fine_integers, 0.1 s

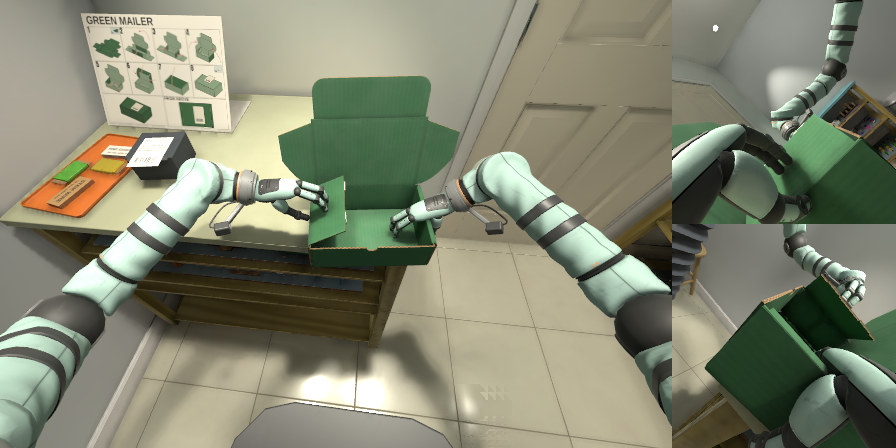R 527 -103 830, 0 14 -99, -9 99 14, 58, tips 12 4 104, 17 75 105, 3 74 105. L 500 104 913, 9 -63 -77, -10 76 -64, 35, tips 13 -17 104, 18 -65 106, 4 -64 105. Base. Head 7 43. Camera 153 10 1329, 61 9 -79, 12 -99 -2
52742,-10348,82983,-1469,31217,2207,5791,1226,408,10430,1743,7475,10522,334,7443,10520,50006,10446,91257,-1998,29043,-10429,3527,1298,-1692,10423,1794,-6516,10554,357,-6443,10515,0,0,0,1201,7505

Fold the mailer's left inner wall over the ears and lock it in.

52778,-10437,81564,-1479,31368,1652,5922,1259,456,10439,1761,7406,10562,246,7650,10862,50192,10547,90203,-1983,29505,-9216,3478,1290,-1570,10449,1770,-6313,10526,362,-6328,10522,2,7,-1,1199,7505
